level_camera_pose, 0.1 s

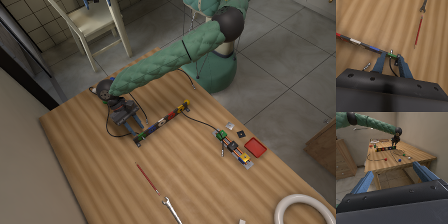R -458 694 1118, 35 15 -92, -91 -18 -38, 110. L -214 819 399, 41 79 -45, -70 -3 -71, 36. Camera 1642, -9 86 50, 100 10 0
R386673530535515408409482462110 L446705350541579455430497429036

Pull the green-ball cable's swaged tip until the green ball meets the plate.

R385674529 L448705349527588461426493433036
